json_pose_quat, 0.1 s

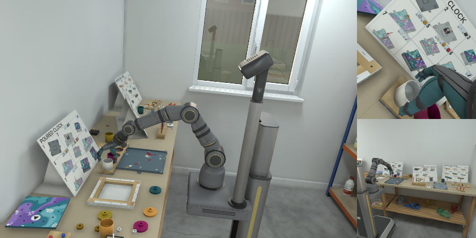R 608 19 884, 0 0 -100, 100 3 0, 72, tips 13 -3 104, 18 82 105, 4 82 105. Base. Camera 222 1328 1625, 3 -94 -34, -99 -6 9
{"arm": {"position": [0.608, 0.019, 0.884], "rotation": [0.000, -0.697, -0.717, -0.002], "gripper": 0.072, "thumb": [0.013, -0.003, 0.104], "index": [0.018, 0.082, 0.105], "middle": [0.004, 0.082, 0.105]}, "base": [0.000, 0.000, 0.000]}

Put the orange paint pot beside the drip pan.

{"arm": {"position": [0.601, 0.042, 0.928], "rotation": [0.000, -0.691, -0.723, -0.001], "thumb": [0.013, -0.004, 0.104], "middle": [0.004, 0.081, 0.105]}}
